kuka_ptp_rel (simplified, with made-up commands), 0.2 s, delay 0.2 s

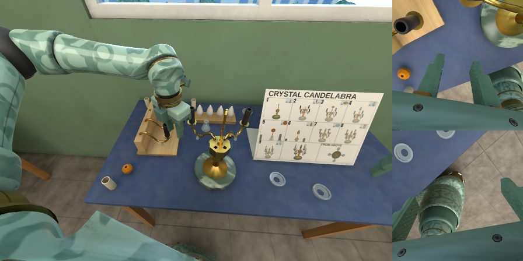R joints 130 71 -112 118 -114 113 -160, 408 -341 280, 0 0 -100, -20 -98 0, 110. L joints 114 50 -107 120 -113 96 19, 422 205 212, 1 -1 -100, -36 -93 0, 35. Torso joints 310. Base. Head 21 48. Camera 151 28 564, 63 24 -74, 36 -93 0

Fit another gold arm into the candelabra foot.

R: PTP_REL {A1 -0.06, A2 0.02, A3 -0.03, A4 -0.03, A5 -0.01, A6 -0.07, A7 -0.02}
L: PTP_REL {A1 -1.66, A2 4.02, A3 0.21, A4 0.47, A5 -2.33, A6 0.68, A7 15.21}
